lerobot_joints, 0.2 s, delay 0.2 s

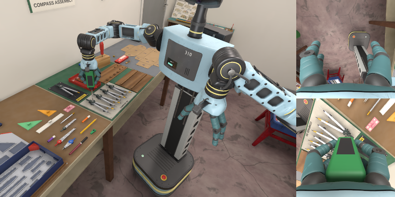R joints 48 78 -47 116 83 -95 68, 410 -351 168, 0 0 -100, 83 -56 0, 35, tips 19 -25 130, 19 26 131, -19 24 130, -19 -23 130. L joints 92 72 -62 121 106 -115 142, 369 289 332, 1 0 -100, 0 -100 0, 112, tips 19 66 131, 19 -66 131, -19 -66 131, -19 66 131. Torso joints 722. Base. Camera 786 421 731, -59 -52 -62, -72 68 11
{"right_j1.pos": 48.1, "right_j2.pos": 77.5, "right_j3.pos": -46.6, "right_j4.pos": 115.6, "right_j5.pos": 83.2, "right_j6.pos": -95.4, "right_j7.pos": 68.5, "right_grip.pos": 31, "right_thumb_x.pos": 18.7, "right_thumb_y.pos": -25.1, "right_thumb_z.pos": 130.3, "right_index_x.pos": 18.6, "right_index_y.pos": 26.1, "right_index_z.pos": 130.7, "right_middle_x.pos": -18.6, "right_middle_y.pos": 24.1, "right_middle_z.pos": 130.4, "right_ring_x.pos": -18.6, "right_ring_y.pos": -23.4, "right_ring_z.pos": 130.2, "left_j1.pos": 91.5, "left_j2.pos": 72.1, "left_j3.pos": -61.9, "left_j4.pos": 120.8, "left_j5.pos": 106.3, "left_j6.pos": -114.5, "left_j7.pos": 142.2, "left_grip.pos": 100, "left_thumb_x.pos": 18.6, "left_thumb_y.pos": 66.1, "left_thumb_z.pos": 131.1, "left_index_x.pos": 18.6, "left_index_y.pos": -66.4, "left_index_z.pos": 131.0, "left_middle_x.pos": -18.6, "left_middle_y.pos": -66.1, "left_middle_z.pos": 131.0, "left_ring_x.pos": -18.6, "left_ring_y.pos": 66.1, "left_ring_z.pos": 131.0, "t1.pos": 721.7, "forward.pos": 0.0, "left.pos": 0.0, "turn_left.pos": 0.0}

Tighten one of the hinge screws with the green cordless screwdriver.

{"right_j1.pos": 47.3, "right_j2.pos": 77.1, "right_j3.pos": -47.2, "right_j4.pos": 114.9, "right_j5.pos": 82.4, "right_j6.pos": -94.4, "right_j7.pos": 68.0, "right_grip.pos": 18, "right_thumb_x.pos": 18.7, "right_thumb_y.pos": 0.6, "right_thumb_z.pos": 119.5, "right_index_x.pos": 19.6, "right_index_y.pos": -12.7, "right_index_z.pos": 110.8, "right_middle_x.pos": -17.6, "right_middle_y.pos": -11.9, "right_middle_z.pos": 112.4, "right_ring_x.pos": -17.6, "right_ring_y.pos": 11.6, "right_ring_z.pos": 112.3, "left_j1.pos": 91.5, "left_j2.pos": 71.5, "left_j3.pos": -62.0, "left_j4.pos": 120.2, "left_j5.pos": 106.0, "left_j6.pos": -114.7, "left_j7.pos": 142.2, "left_grip.pos": 100, "left_thumb_x.pos": 18.6, "left_thumb_y.pos": 66.1, "left_thumb_z.pos": 131.0, "left_index_x.pos": 18.6, "left_index_y.pos": -66.1, "left_index_z.pos": 131.0, "left_middle_x.pos": -18.6, "left_middle_y.pos": -66.1, "left_middle_z.pos": 131.0, "left_ring_x.pos": -18.6, "left_ring_y.pos": 66.1, "left_ring_z.pos": 131.0, "t1.pos": 721.2, "forward.pos": 0.1, "left.pos": 0.3, "turn_left.pos": 0.0}
